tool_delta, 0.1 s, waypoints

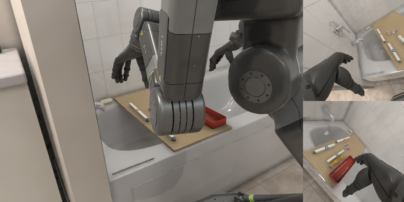R 288 355 1075, 0 100 0, -71 0 70, 96, tips 15 -12 123, 21 106 124, 4 106 125, -13 107 122, -28 104 102. L -77 277 796, 0 100 0, 71 0 -70, 96, tips 15 12 123, 21 -106 124, 4 -106 125, -13 -107 122, -28 -104 102. Base. Camera 660, -3 41 91, 100 8 0

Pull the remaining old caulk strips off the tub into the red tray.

R500501500500500500500 L500500500500500500500 B501489497
